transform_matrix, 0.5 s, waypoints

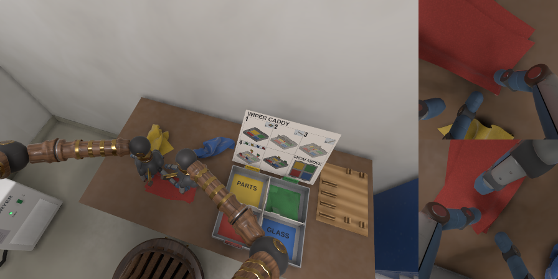R 546 -76 43, 0 0 -100, 97 -24 0, 36, tips 0 -28 179, 145 0 158, 0 28 179, -146 0 157. L 545 119 33, 0 1 -100, -97 26 0, 30, tips 0 25 179, 146 0 158, 0 -25 179, -144 0 159. Base. Camera 257 -259 1090, 45 15 -88, 31 -95 0
right matrix: 0.243 0.970 -0.001 0.546 0.970 -0.243 0.000 -0.076 0.000 -0.001 -1.000 0.043; gripper: 0.036; thumb: 0.000 -0.028 0.179; index: 0.145 0.000 0.158; middle: 0.000 0.028 0.179; ring: -0.146 0.000 0.157
left matrix: -0.258 -0.966 0.001 0.545 -0.966 0.258 0.007 0.119 -0.007 0.001 -1.000 0.033; gripper: 0.030; thumb: 0.000 0.025 0.179; index: 0.146 0.000 0.158; middle: 0.000 -0.025 0.179; ring: -0.144 0.000 0.159
base: 0.000 0.000 0.000

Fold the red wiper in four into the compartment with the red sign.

right matrix: 0.068 0.998 -0.002 0.534 0.998 -0.068 0.001 -0.081 0.001 -0.002 -1.000 0.098; index: 0.146 0.000 0.157; ring: -0.146 0.000 0.158
left matrix: -0.258 -0.966 0.001 0.543 -0.966 0.258 0.007 0.129 -0.007 0.001 -1.000 0.071; ring: -0.147 0.000 0.157
